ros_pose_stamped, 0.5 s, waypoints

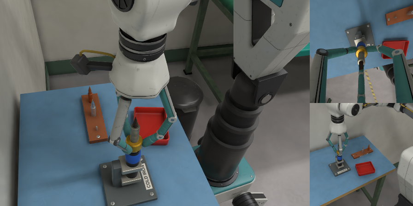R 428 167 149, 0 0 -100, -77 -64 0, 24, tips 0 -19 199, 17 9 199, -16 9 199. Camera 543 452 565, -32 -63 -71, -93 36 10
pose: {position: {x: 0.4280, y: 0.1668, z: 0.1488}, orientation: {x: 0.905, y: -0.426, z: 0.000, w: 0.001}}
gripper: {position: 0.0243}
thumb: {thumb_x: 0.0000, thumb_y: -0.0187, thumb_z: 0.1988}
index: {index_x: 0.0166, index_y: 0.0088, index_z: 0.1988}
middle: {middle_x: -0.0158, middle_y: 0.0090, middle_z: 0.1986}

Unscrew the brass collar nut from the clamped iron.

pose: {position: {x: 0.4277, y: 0.1668, z: 0.1513}, orientation: {x: 0.988, y: -0.157, z: 0.001, w: -0.001}}
gripper: {position: 0.0103}
thumb: {thumb_x: 0.0000, thumb_y: -0.0047, thumb_z: 0.1947}
index: {index_x: -0.0001, index_y: -0.0015, index_z: 0.1923}
middle: {middle_x: 0.0000, middle_y: -0.0004, middle_z: 0.1927}
